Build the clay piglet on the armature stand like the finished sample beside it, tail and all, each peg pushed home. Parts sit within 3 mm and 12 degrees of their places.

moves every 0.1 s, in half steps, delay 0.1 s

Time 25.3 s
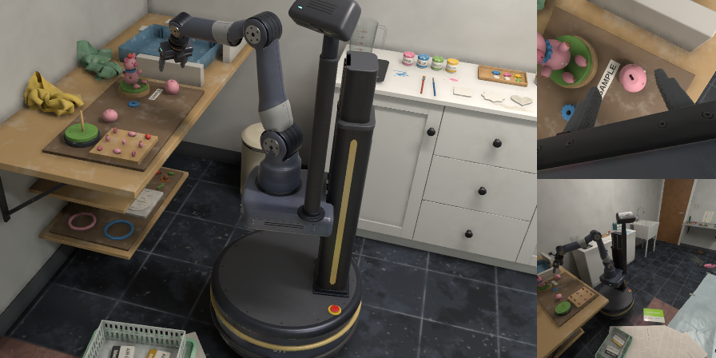C535 R428741767477587544589500547072e508672693

R503502499
R502516501
R503534503
R502548505
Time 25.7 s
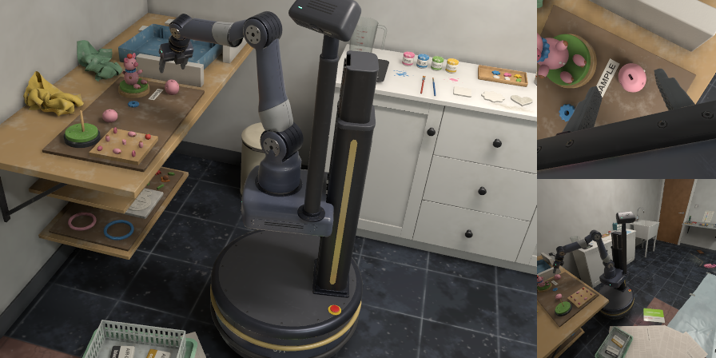C535 R428743767477587544588500547072e508672693

R499554508
R498558512500502500500
R496556511500502500489
R496548511
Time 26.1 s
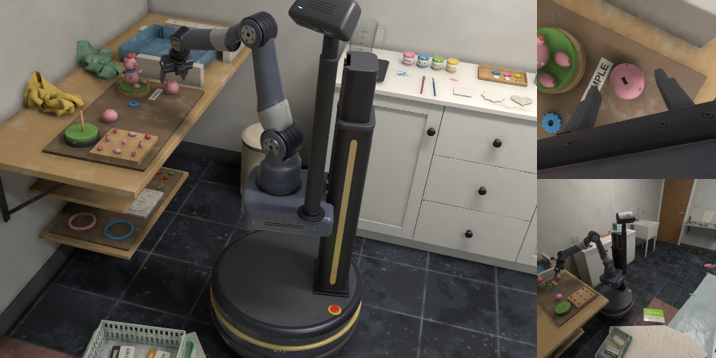C535 R427757769477587544589500546072e503674697

R498542510
R501536509
R504528508501500498500
hold
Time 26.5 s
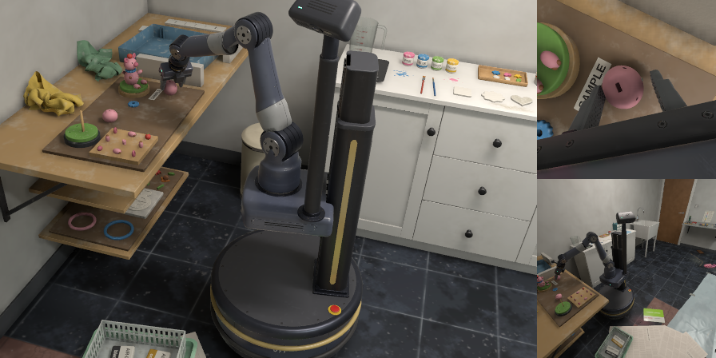C535 R426764771476586544589501546061e500675699

hold
R502500501
hold
R502496501
R501486496500504500500
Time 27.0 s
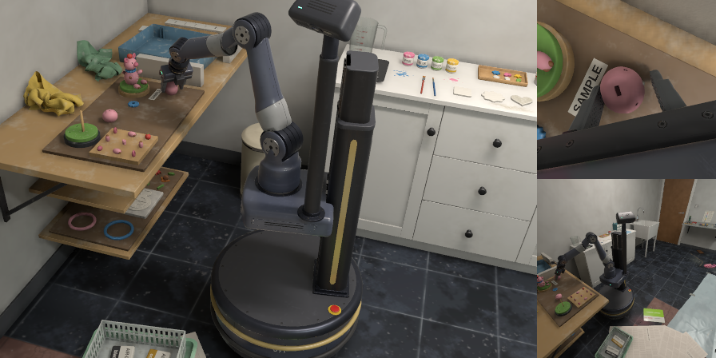C535 R427764771477587544589500546061e500676699

R503474493500508500511
R502462488500512500500
R501452485500514500500
R502444484500518500500
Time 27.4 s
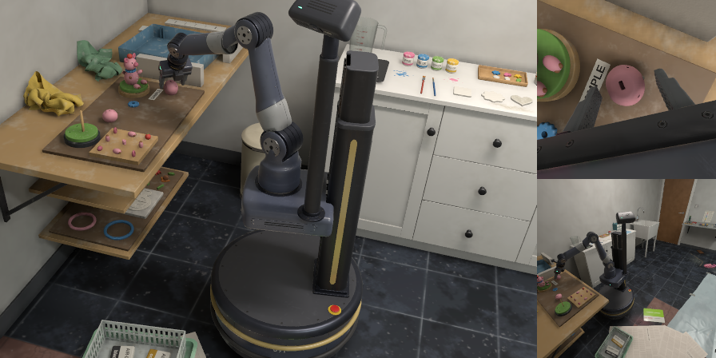C535 R427758769480587546592500540072e501675698

R502444484500522500500
R501478492500516500500
R499512502500508500500
R500518506501504498500
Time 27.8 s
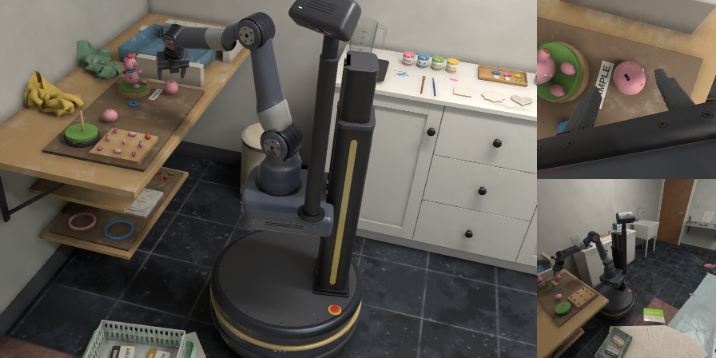C535 R427751767486586548596500528072e502674695

hold
hold
hold
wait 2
R499496502
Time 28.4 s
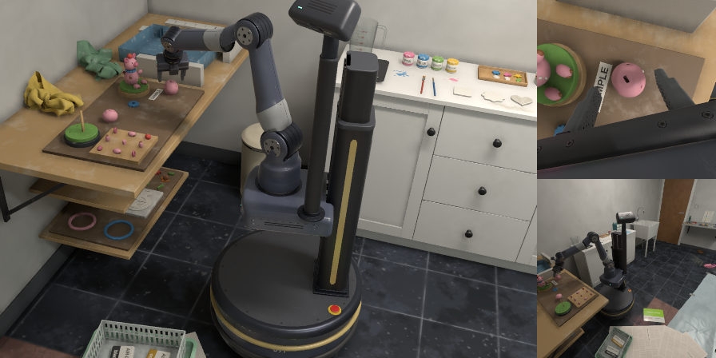C535 R427752767487586549596500527072e501674695

hold
hold
R501512503500498500500
R500526506
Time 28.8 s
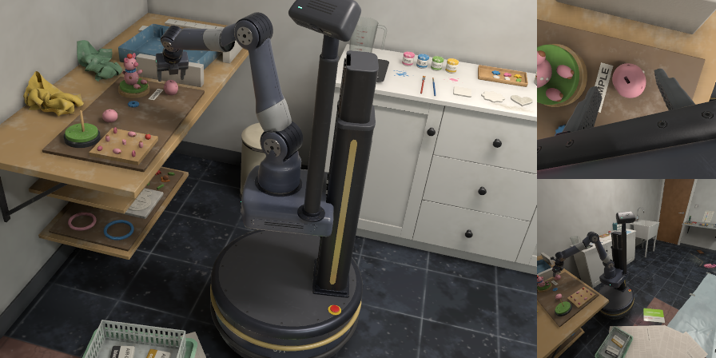C535 R427752768487586549596500527072e501674696

R499536508498498499500
R499538508498498499489
R499534508
R499526508
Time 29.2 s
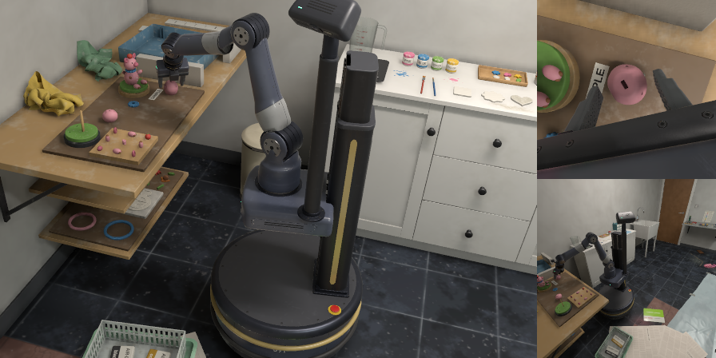C535 R426760769486587548596499529064e498676698

R500522506
R499514504
R499506502
hold
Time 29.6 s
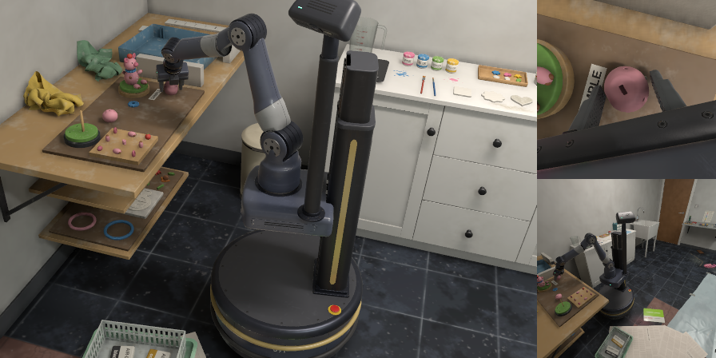C535 R426764771486587548596499529061e496677700

R503500499
hold
R500498500500500500495
R500498500
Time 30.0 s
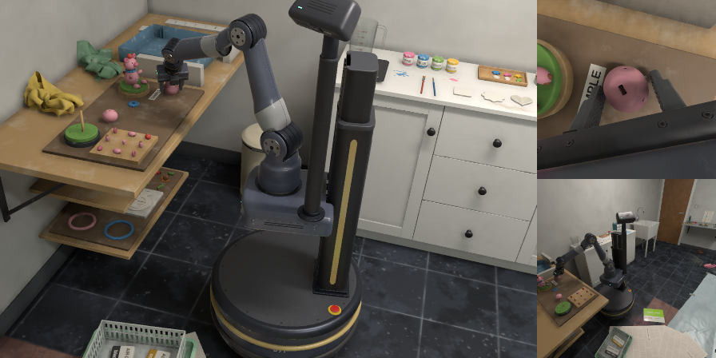C535 R426764771486587548596499529061e496677700

R502500501500500500495
R503500499
R501498498500500500495
R500498500
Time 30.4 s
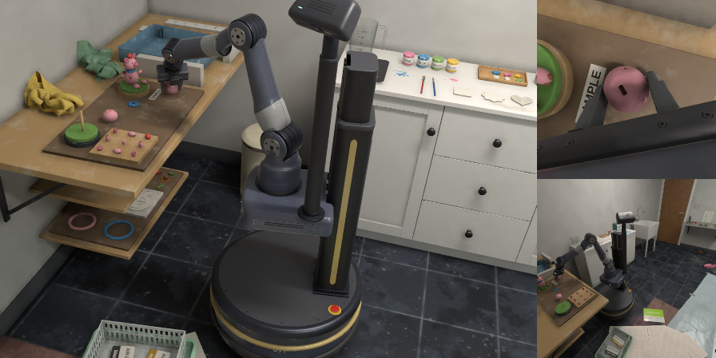C535 R426764770486587548596499529051e496677700

R500496500499500502495
R502486501502500501504
R501470498502498501500
R495458490500492500500
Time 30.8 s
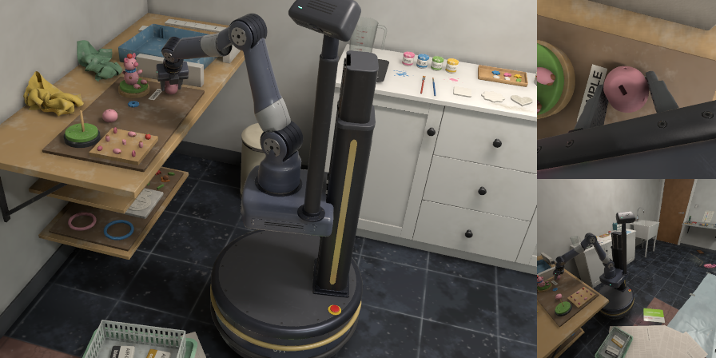C535 R426763771486587548596499529051e496677699

R488452481500486500500
R478454468500478500500
R472458460500468500500
R470466455500464500500
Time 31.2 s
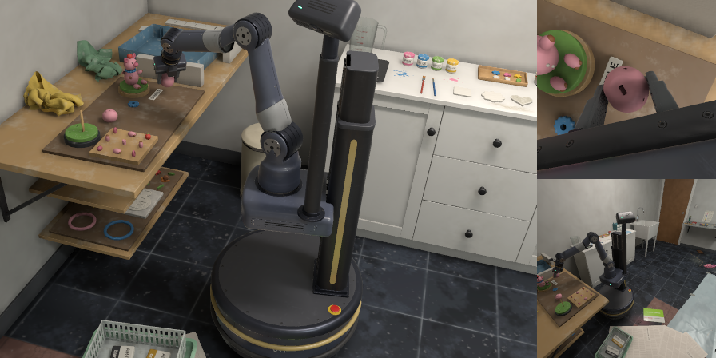C535 R422753765480587546591499541051e500675696

R467468451500462500500
R466472449500462500500
R468472449499462502500
R468474449499464502500
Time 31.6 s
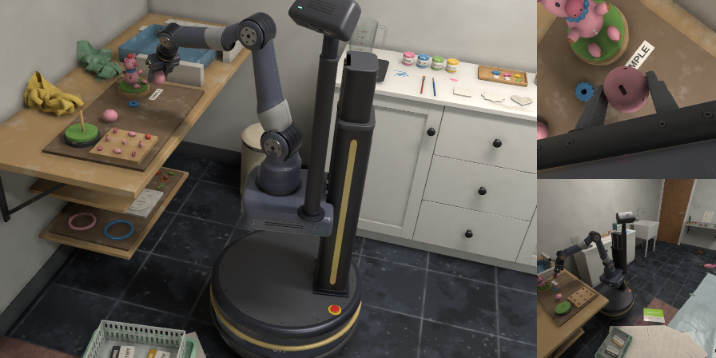C535 R415747755468587538575499566051e503673692

R466476449500464500500
R466476449500462500500
R466478449499464502500
R466478449499464502500
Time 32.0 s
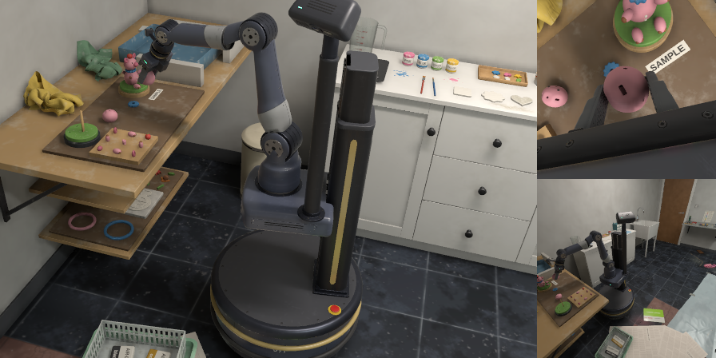C535 R407742743458587527554499584051e504672690

R466480449500464500500
R467480447500462500500
R467480447500462500500
R467480447500464500500
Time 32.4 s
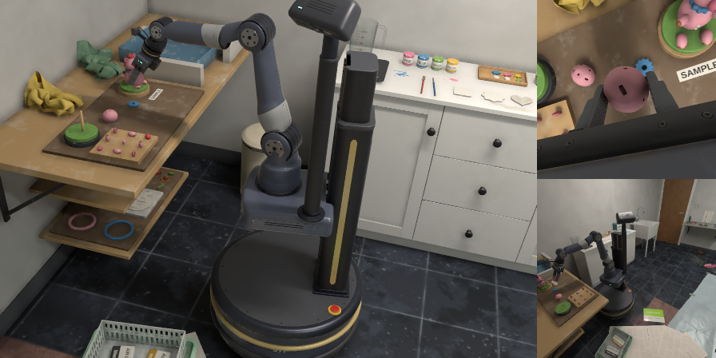C535 R398737730452587513525499597051e502673689

R466482449498464499500
R466482449497462501500
R468482449499462502500
R468482448500464500500
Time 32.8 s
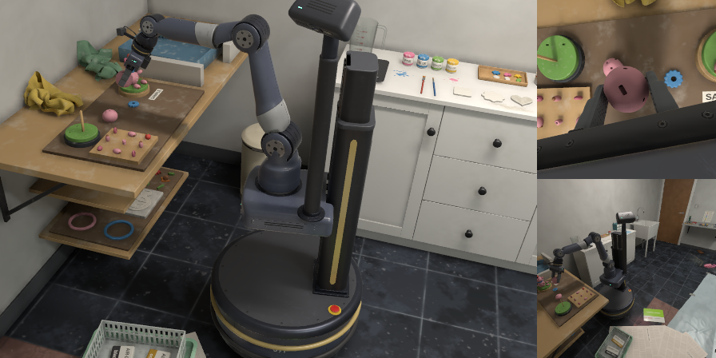C535 R391734720450587500501500600051e499674690

R467482447500464500500
R466484449499464502500
R466484449499464502500
R467486447500462500500
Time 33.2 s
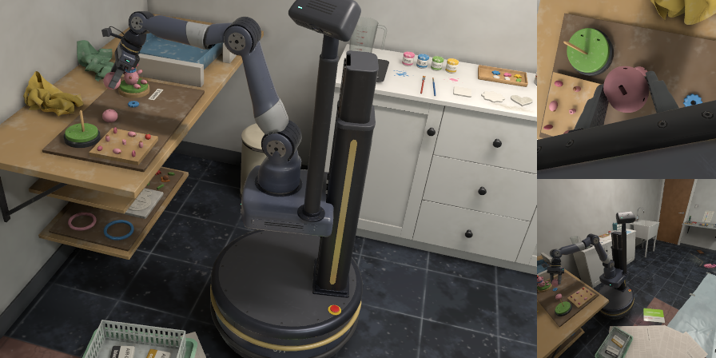C535 R384730709452587487473500596051e493676690

R468486448500462500500
R470488450499464502500
R469488452499464502500
R468490449500462500500
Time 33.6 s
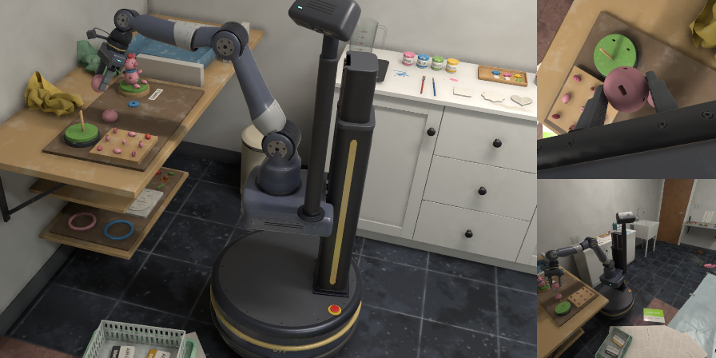C535 R376728698458587474447500585051e483681691

R470492450498464499500
R471496453497464501500
R472502455499464502500
R475512459500468500500
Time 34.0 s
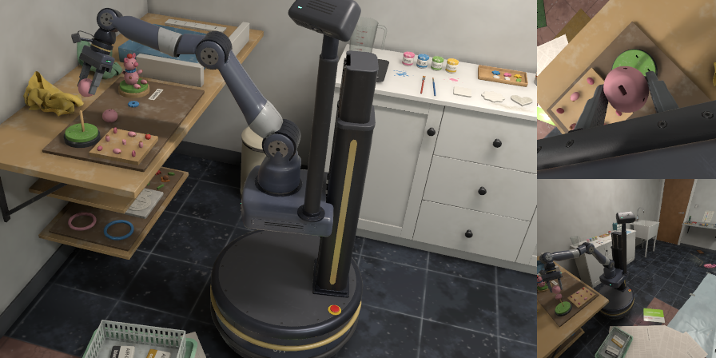C535 R368727686468587462423500564051e468692691

R479520464500474500500
R489524479499486502500
R498524493
R502514501500500500500
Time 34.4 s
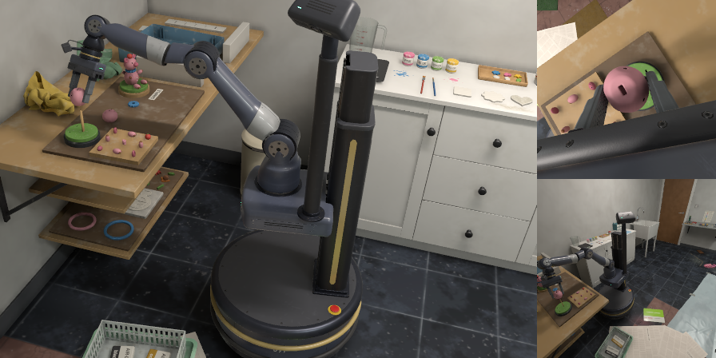C535 R365732680473587458416500554051e462697690

hold
hold
hold
R501510503
